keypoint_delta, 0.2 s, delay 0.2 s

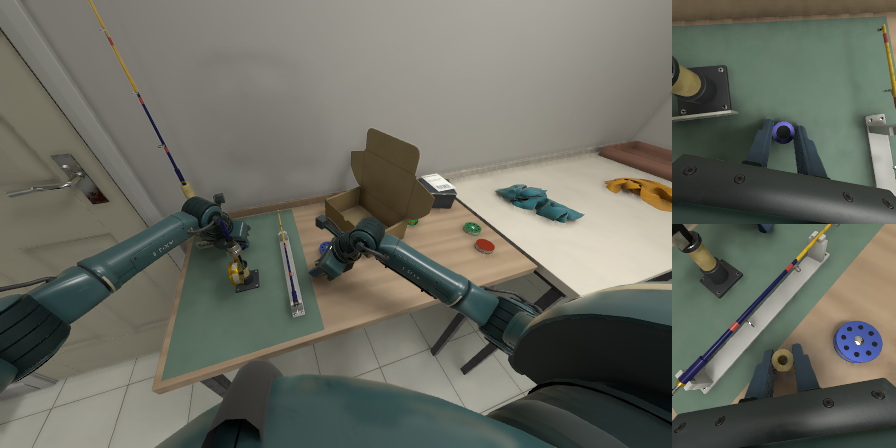R -53 490 378, -57 80 22, 36 0 93, 23. L -294 498 477, 1 91 42, 100 0 -3, 27. Base. Head -17 41. Camera 518, 0 66 75, 100 0 0

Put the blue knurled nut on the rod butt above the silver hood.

R500500500502500505498500495 L500500500506500500494500500 B500500500
